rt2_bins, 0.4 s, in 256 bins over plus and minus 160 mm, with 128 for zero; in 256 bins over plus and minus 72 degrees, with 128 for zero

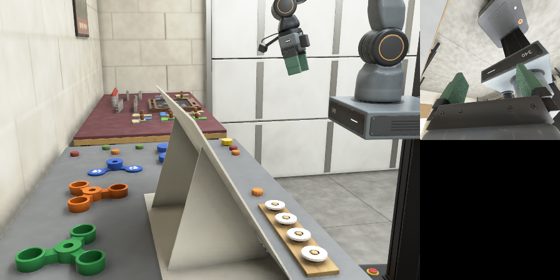R 327 25 277, -25 13 -96, -47 -88 1, 94. Base. Camera 645 1201 360, -4 -97 -25, -100 4 -1

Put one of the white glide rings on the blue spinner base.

0 155 203 94 134 138 107 0 128 128 128
